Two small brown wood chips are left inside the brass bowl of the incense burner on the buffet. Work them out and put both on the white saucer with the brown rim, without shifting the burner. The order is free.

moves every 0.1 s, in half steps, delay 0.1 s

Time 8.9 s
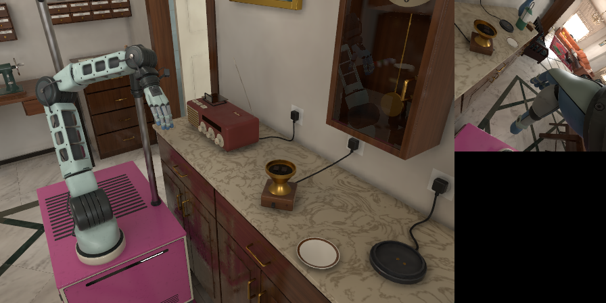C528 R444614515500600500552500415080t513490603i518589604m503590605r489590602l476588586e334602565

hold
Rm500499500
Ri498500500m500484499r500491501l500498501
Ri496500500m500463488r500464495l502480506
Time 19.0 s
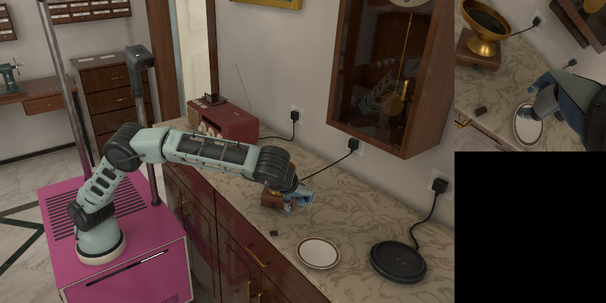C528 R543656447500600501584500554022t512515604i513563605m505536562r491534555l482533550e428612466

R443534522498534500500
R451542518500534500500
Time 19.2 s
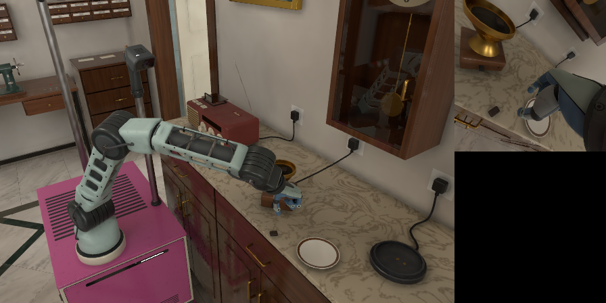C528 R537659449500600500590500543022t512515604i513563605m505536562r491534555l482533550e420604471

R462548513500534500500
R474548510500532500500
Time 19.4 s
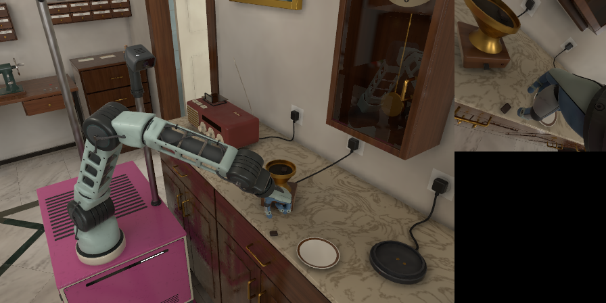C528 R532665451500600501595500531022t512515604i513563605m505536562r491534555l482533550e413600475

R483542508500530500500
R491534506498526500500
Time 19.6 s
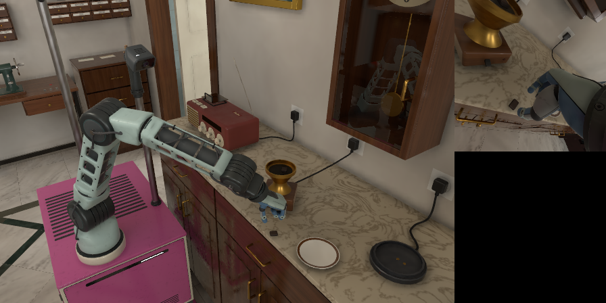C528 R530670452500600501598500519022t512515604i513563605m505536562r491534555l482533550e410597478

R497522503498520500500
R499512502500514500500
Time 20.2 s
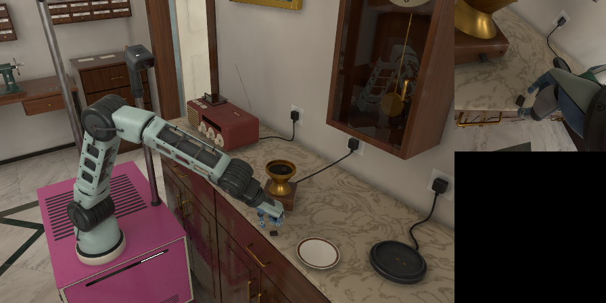C528 R529675452500600500600500504022t512515604i513563605m505536562r491534555l482533550e410596482

R504504501500498500500
R511512502500496500500
R511520502500494500500
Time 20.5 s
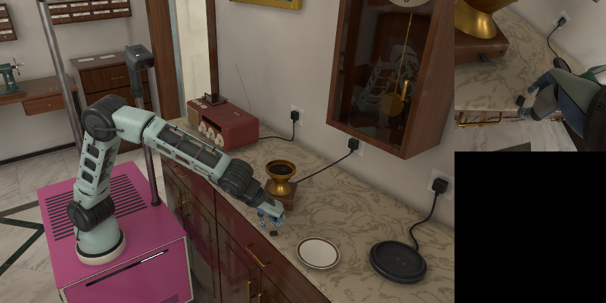C528 R530676452500600500600500505022t512515604i513563605m505536562r491534555l482533550e411596482

R506522501500494500500
R502516501
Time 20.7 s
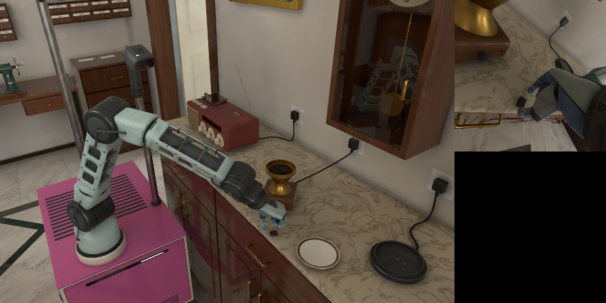C528 R531678452500600500600500507022t512515604i513563605m505536562r491534555l482533550e412597481

R501510504
R499504502
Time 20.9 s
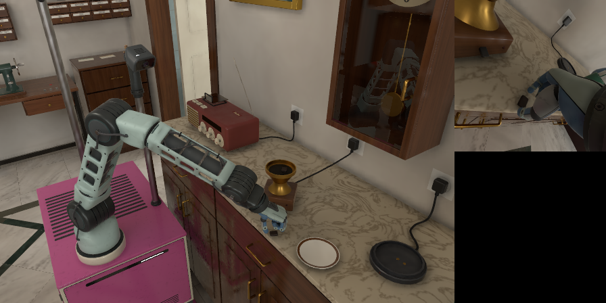C528 R531680452500600500600500508022t512515604i513563605m505536562r491534555l482533550e413598480

hold
hold
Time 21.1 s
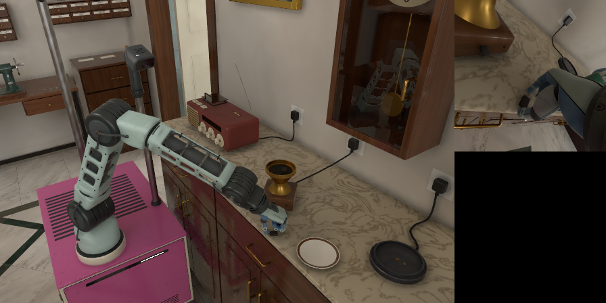C528 R531681452500600500600500509022t512515604i513563605m505536562r491534555l482533550e413598479

R499498502
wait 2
R498500500
R498504500
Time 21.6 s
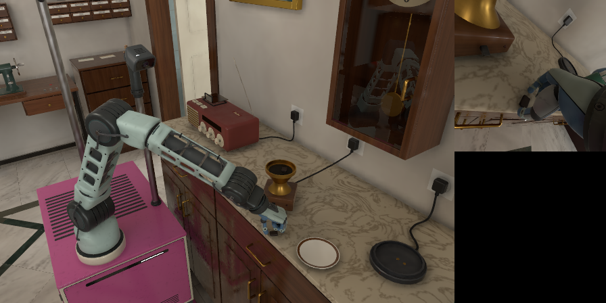C528 R531681452500600500600500509022t512515604i513563605m505536562r491534555l482533550e413598479

R499506502
R499508502
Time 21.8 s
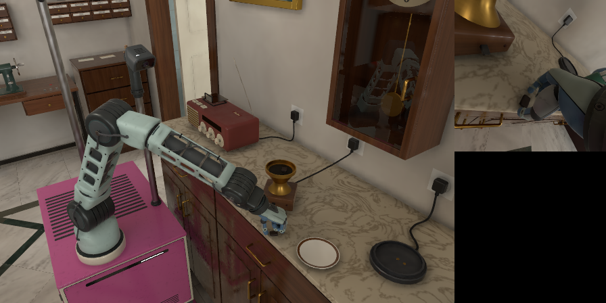C528 R531682452500600500600500509022t512515604i513563605m505536562r491534555l482533550e414598479

R498508500
R498496500i500501500
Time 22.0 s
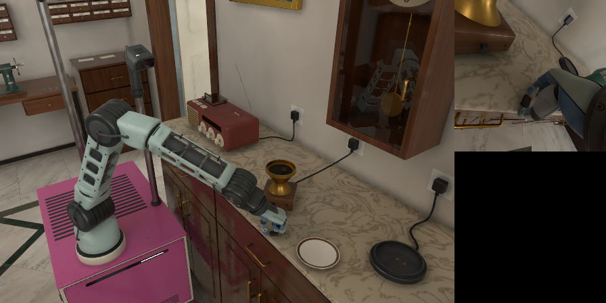C528 R531683452500600500600500508022t512515604i513563605m505536562r491534555l482533550e414599479

hold
hold
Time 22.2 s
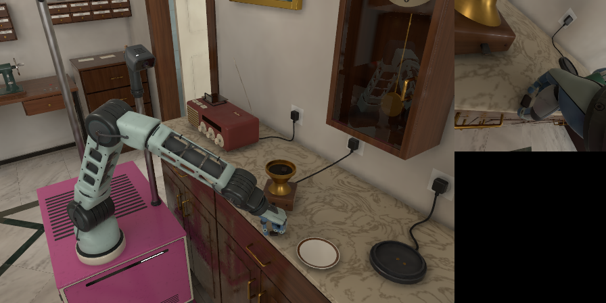C528 R531682452500600500600500509022t512515604i513563605m505536562r491534555l482533550e414598479

hold
hold
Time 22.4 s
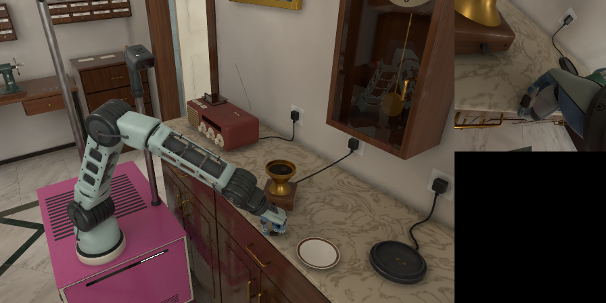C528 R531682452500600500600500509023t512515604i513564605m505536562r491534555l482533550e414599479

hold
R498498500499500496500t500509500i500492500
R498500500499500494500t500503500i500498500
Rt501507499i501493499m500500499r500500499l500500499
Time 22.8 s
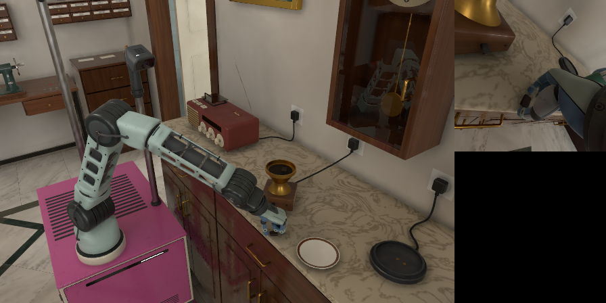C528 R531683452501600500600499509020t512516604i513562605m505536562r491534555l482533550e413598479

Rt501510498i501492498m500500497r500500497l501500498
Ri501492498
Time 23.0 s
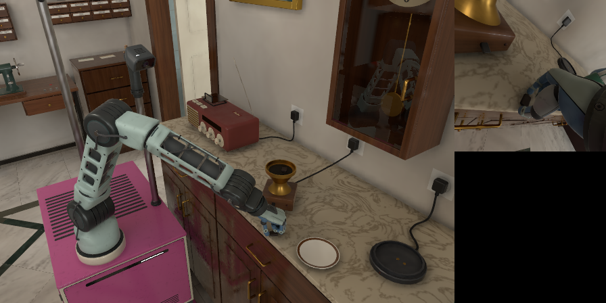C528 R531683452502600500600498508017t512518605i513560605m505536562r491534555l482533550e413598479

Rt501511498i500494499m500500497l501501498
Rm500500497r500500498l501500498
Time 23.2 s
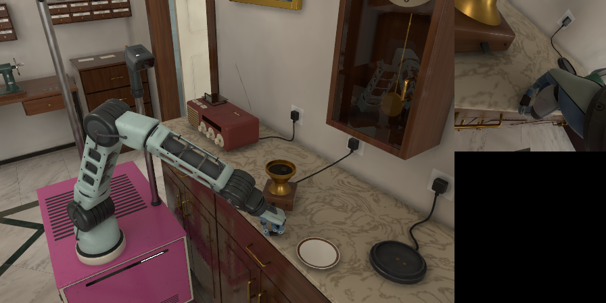C528 R531683452502600500600498508013t512519604i514554604m505536560r491534553l482533549e413598479

Rr500500498
Rm500500497r500500498l500500498
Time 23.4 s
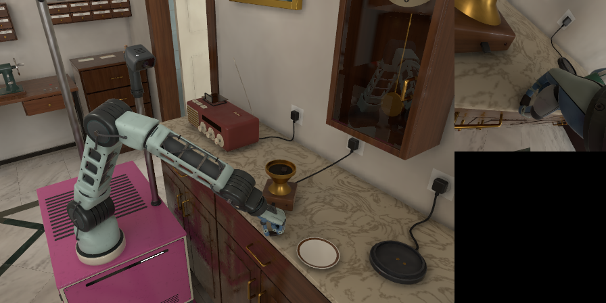C528 R531683452502600500600498508013t512519604i514553604m505536558r491534552l483533548e413598479

Rt502515497i501493498r500500498l500500498
Rm500500497r500500498
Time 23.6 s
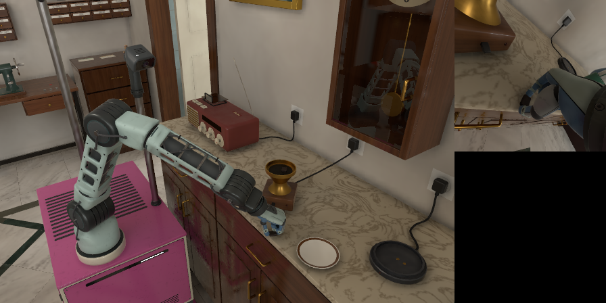C528 R531683452502600500600498508013t512519604i513553604m505536556r492534551l482533546e413598479

Rr500501498l500501498
R501498504m500501498r500501498
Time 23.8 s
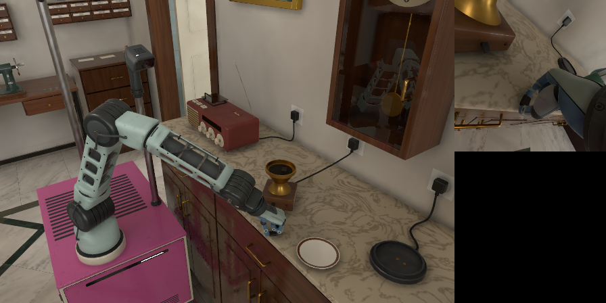C528 R531683452502600500600498508012t512519605i514552604m505536554r492534549l482533545e413598479

R501496504
R501494504m500501499r500501499l500501499
R501490504
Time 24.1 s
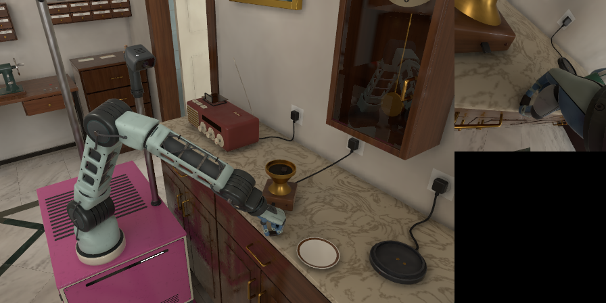C528 R531683452502600500600498509012t512519605i514552604m505537553r492535548l482534544e413598479

R503486503
R503486503t502511497r500501499
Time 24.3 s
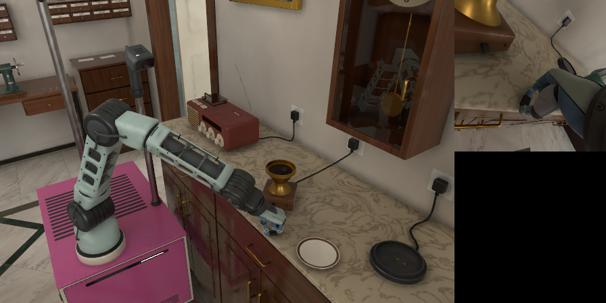C528 R531682452502600500600498509011t512521604i513553604m505538553r492535548l482535543e413598479

R502488501t501506499i501495499
R500490502t500505499i500496499m500500502r500500501l500500501
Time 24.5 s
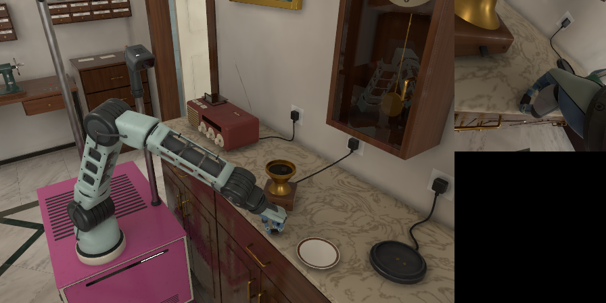C528 R532681452502600500600498509011t512522604i513554604m505538553r492535547l482535543e413598479

hold
Rt500505499m500499503r500499502
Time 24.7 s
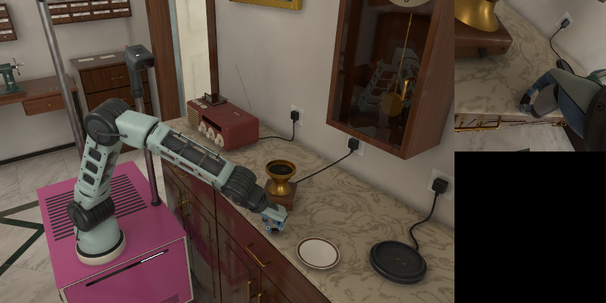C528 R532680452502600500600498509011t512522604i513555605m505538553r492536547l482535543e413598479

Rl501499501
R500496500
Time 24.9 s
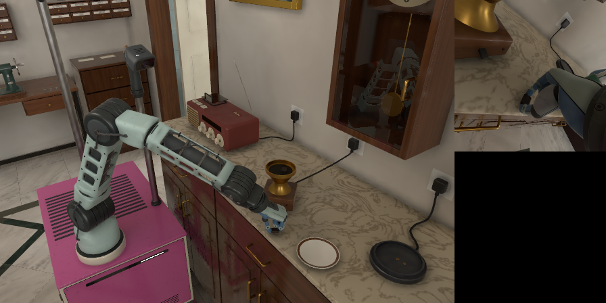C528 R532680452502600500600498509011t512522604i513555605m505537555r492535549l482535544e413598479

R503490497
R509482494500498500500
